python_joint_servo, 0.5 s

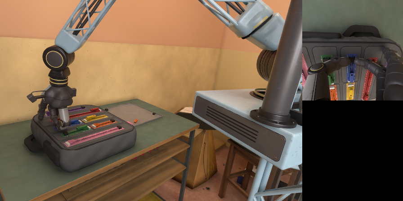R joints -57 49 0 94 -12 30 47, 492 618 815, 15 6 -99, 93 34 16, 10, tips 0 -19 158, 30 95 176, 0 14 161, -30 95 176. Torso joints 501. Base. Camera -307 629 1184, 85 -44 -30, -43 -90 9
arm.servo_j([-0.992, 0.863, 0.007, 1.639, -0.208, 0.517, 0.823])
arm.gripper.move(0.010)
arm.move_thumb(0.000, -0.019, 0.158)
arm.move_index(0.030, 0.095, 0.176)
arm.move_middle(0.000, 0.014, 0.161)
arm.move_ring(-0.030, 0.095, 0.176)
torso.move(0.501)
base.move(0.000, 0.000, 0.000)

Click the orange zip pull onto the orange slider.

arm.servo_j([-0.991, 0.860, 0.007, 1.641, -0.208, 0.517, 0.823])
arm.gripper.move(0.017)
arm.move_thumb(0.000, -0.021, 0.158)
arm.move_index(0.030, 0.114, 0.165)
arm.move_middle(0.000, 0.018, 0.160)
arm.move_ring(-0.030, 0.113, 0.166)
